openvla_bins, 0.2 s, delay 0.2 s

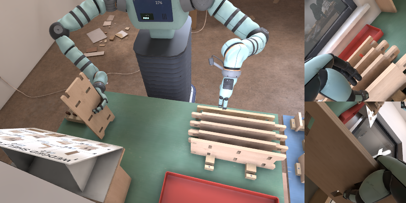R -267 41 927, -43 76 -49, 86 19 -47, 6, tips 13 27 104, 19 45 105, 3 46 105. L 278 4 801, 15 57 81, 27 -81 52, 20, tips 13 -23 105, 18 -55 105, 4 -55 105. Base. Camera 1692, -15 -57 -81

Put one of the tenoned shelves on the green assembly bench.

129 130 131 129 128 128 0 128 128 128 128 126 127 128 128 128 147 145 132 128 128 128 61 128 128 128 128 128 128 128 128 128 128 128 128
